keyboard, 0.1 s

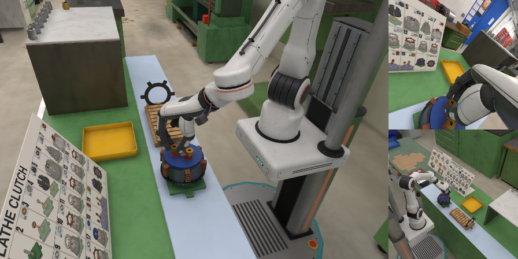R -40 521 631, -7 100 3, -85 -7 52, 15, tips 22 48 176, 33 82 177, 9 86 178, -14 57 88, -30 57 80. Base. Camera 1498, 2 59 81, 100 -4 0

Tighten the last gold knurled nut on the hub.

> a1 s1 e11 x15 thumb 0 1 0 middle 0 -1 -1 ring -1 0 -1 little 0 0 -1
